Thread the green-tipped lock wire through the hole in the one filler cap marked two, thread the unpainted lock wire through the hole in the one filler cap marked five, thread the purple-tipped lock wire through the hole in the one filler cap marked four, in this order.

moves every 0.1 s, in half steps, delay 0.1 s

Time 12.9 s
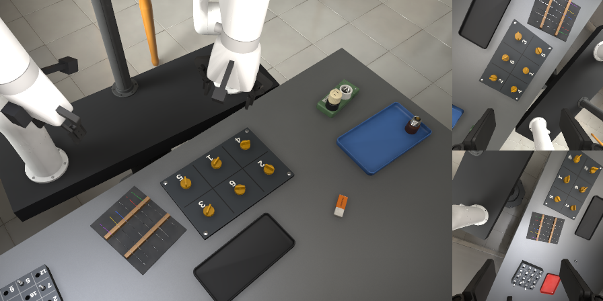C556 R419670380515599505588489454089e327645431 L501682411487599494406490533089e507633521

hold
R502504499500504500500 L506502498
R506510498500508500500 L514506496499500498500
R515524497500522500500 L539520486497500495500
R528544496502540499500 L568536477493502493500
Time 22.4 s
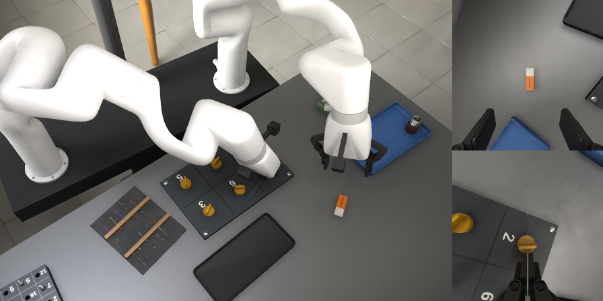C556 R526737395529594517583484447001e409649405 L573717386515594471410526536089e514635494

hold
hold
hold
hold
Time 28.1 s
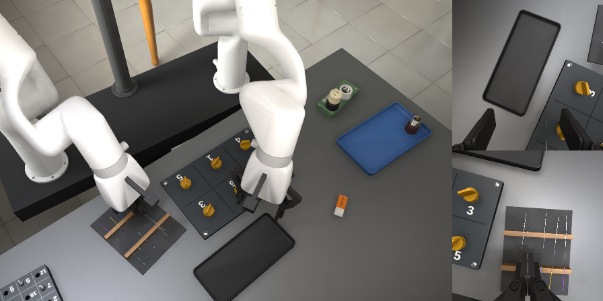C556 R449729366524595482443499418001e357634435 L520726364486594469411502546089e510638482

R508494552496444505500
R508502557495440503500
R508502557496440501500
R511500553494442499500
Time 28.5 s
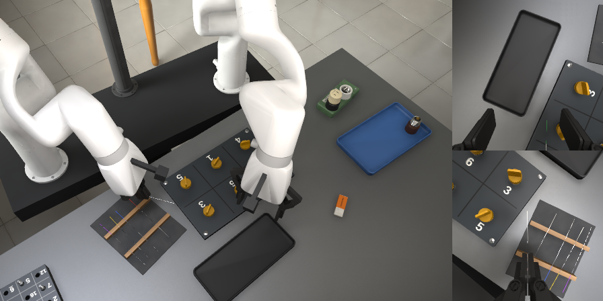C556 R451727376527596489478495402001e350636436 L519726364486594469411502546089e510638482

R508504552494446499500
R505512540497458499500
R504524524499474498500
R503536512500486500500
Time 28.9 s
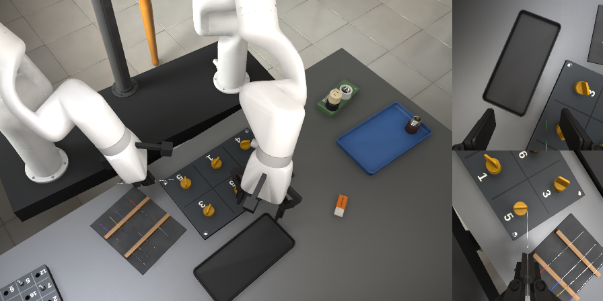C556 R452729385530595496512492401001e346636434 L520726364486594469411502546089e510638482

R502538506
R500530500
R497518499
R500506500
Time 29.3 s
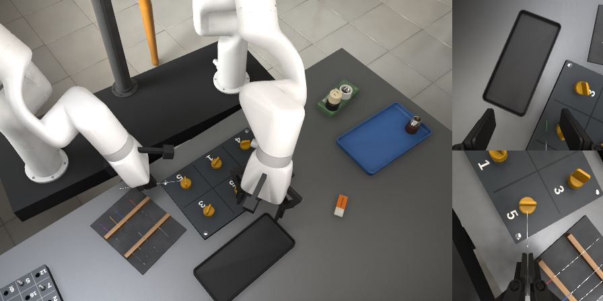C556 R452736386530595497516492402001e349635431 L519726364486594469411502546089e510638482

R500502500
hold
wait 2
R504500499
R509502499
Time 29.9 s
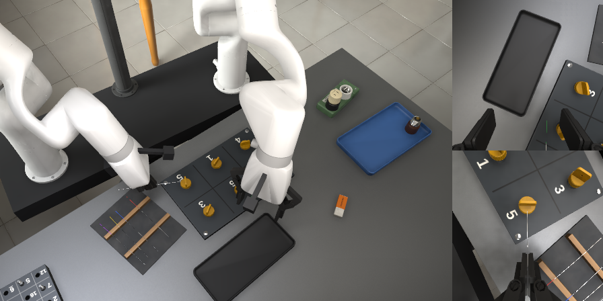C556 R452736386530595497516492402001e349635431 L520726364486594469411502546089e510638482

R510502501
R508500502
R508498502
R510500501
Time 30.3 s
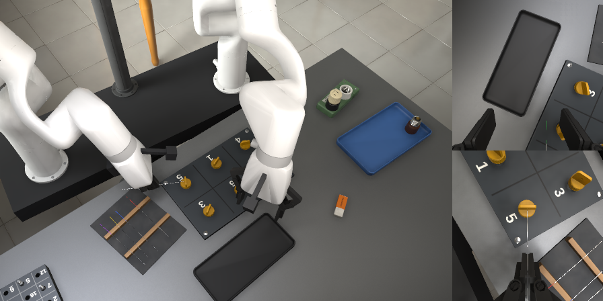C556 R454736386530595497516492402001e351635430 L520726364486594469411502546089e510638482

R506500501
hold
hold
hold
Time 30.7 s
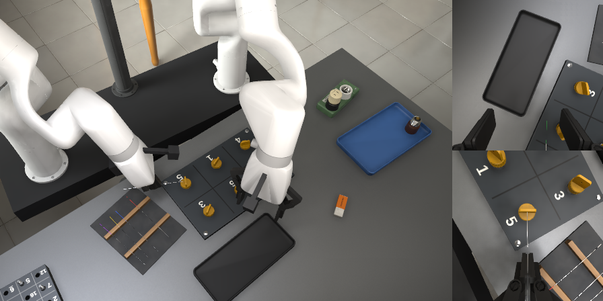C556 R455736387530595497516492402001e352634430 L520726364486594469411502546089e510638482

R508502502
R518502502
R530502506
R538500506
R542502509
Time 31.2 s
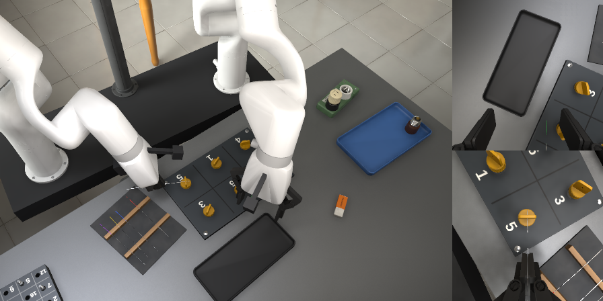C556 R459736387530595497515492402001e355634428 L520726364486594469411502546089e510638482

R540500507
R535500506
R527500504
hold
